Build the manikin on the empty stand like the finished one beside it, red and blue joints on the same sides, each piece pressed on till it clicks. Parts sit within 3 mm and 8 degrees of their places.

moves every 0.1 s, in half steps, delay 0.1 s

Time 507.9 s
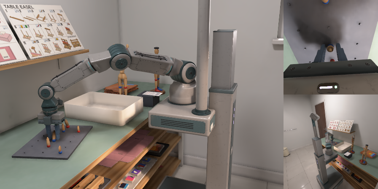C516 R389630547500600500599500485018e469539558

hold
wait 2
R500492500
R501480502
R505460506
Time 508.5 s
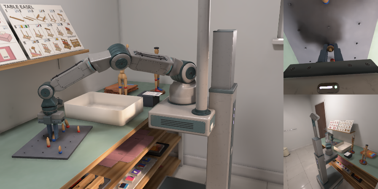C516 R389629547500600500599500485016e470538558

R512442516
R529426537e532428502
R546418558
R561414577500502500500
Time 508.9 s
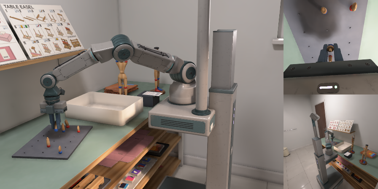C516 R393616553500600500599500485016e473528558

R571414592
R577418601500502500500
R581424603499504498500
R581430605501504497500
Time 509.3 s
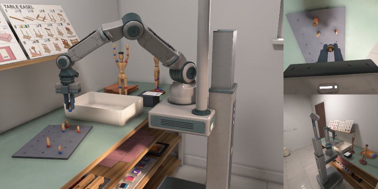C516 R408599572499600500599501484016e486506564

R581432608502504499500
R583434609502506499500e568432549
R584438611501506497500e569438551
R584440611501506497500e569446556
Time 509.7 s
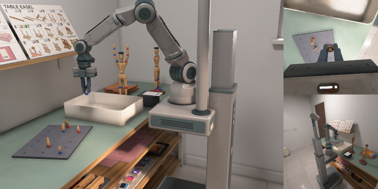C516 R425585594499600500598501480016e500489576

R583442613502506499500
R584444615502506499500
R584446615502506499500
R584448615499506498500
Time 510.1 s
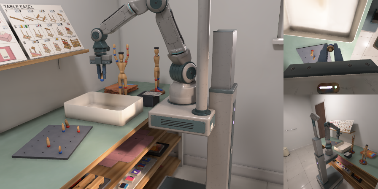C516 R443574617499600500597501476016e516478588

R585448617499506498500
R585450617502506499500
R583452618502506499500
R583454618502506499500
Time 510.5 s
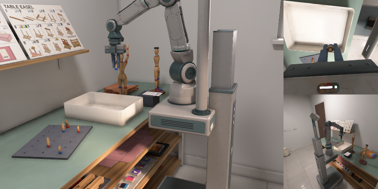C516 R461563641499600500596501472016e532472602

R581456619502508499500
R584456619502508499500
R584458619501506497500
R582460620499506498500
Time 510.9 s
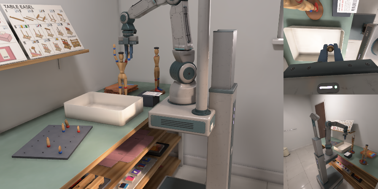C516 R479554666499600500595500467016e542471609

R579464619500506500500e438506496
R580466621502506499500e416514505
R580466621502506499500e407522527
R581470623502506499500e410530557
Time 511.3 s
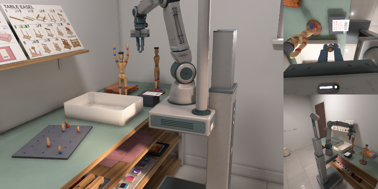C516 R496546691500600500593500463016e531473610

R582474625502506499500
R581478627502506499500
R581482627500504500500
R580486630500504500500
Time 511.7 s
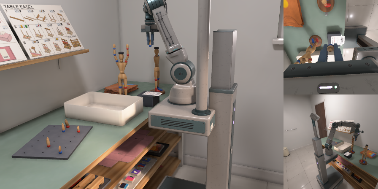C516 R513541717500600500591500460016e515480626

R578492631
R571502630503504501500
R564512624503504501500
R547524608
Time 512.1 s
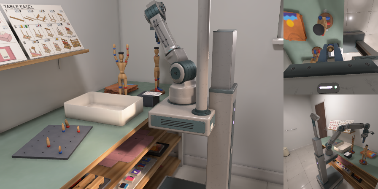C516 R528540744500600500591500458016e515493654

R530538590500502500500
R504550564
R487558542
R473558517503502501500e473522509
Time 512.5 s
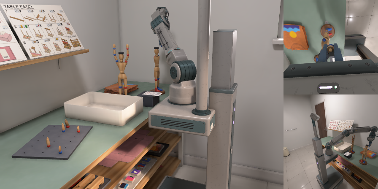C516 R533548761500600499590500457016e524508675

R467554505
R472540498
R485524496
R494510496
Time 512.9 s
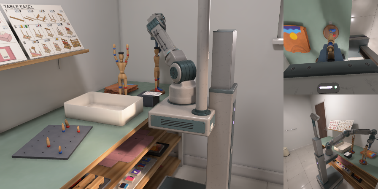C516 R527558762500600500590500456016e519512675

hold
hold
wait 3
R499502498
R499506498
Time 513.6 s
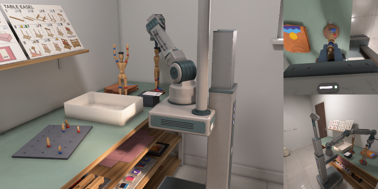C516 R527559762500600500590500456016e518512675

R499508498
R500508500
R500508500
R500506500
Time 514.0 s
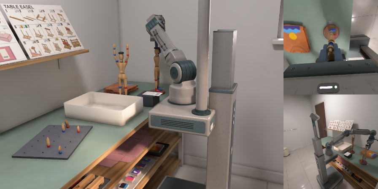C516 R527561761500600500590500456016e517511674

R500504500
hold
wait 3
R499506498
R499512498
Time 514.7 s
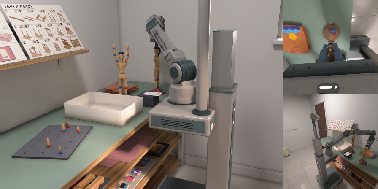C516 R527561762500600500590500456016e517512674

R499524498
R499532498
R499526498
hold
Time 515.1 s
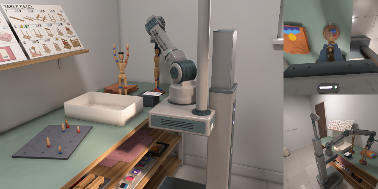C516 R527563762499600502590501456016e516511674

R497514499497498499500
R496502497
R496500497
hold
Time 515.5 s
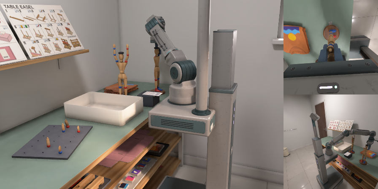C516 R527563762500600501590500457016e516511674

R499500498
hold
R499500498498500501510
R499500498500500500508
hold
R500498500500500500500
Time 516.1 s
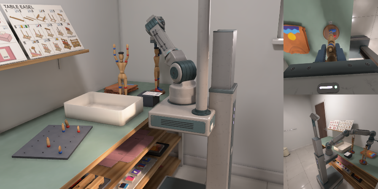C516 R527563761500600501590500457026e516511674

hold
R501492502
R502482504
R505462506
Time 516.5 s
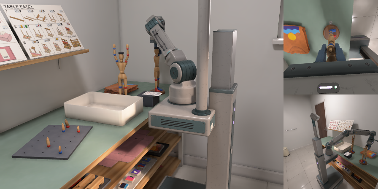C516 R527563762500600501590500457024e516511674

R504446509
R499430498
R490422480
R477422451
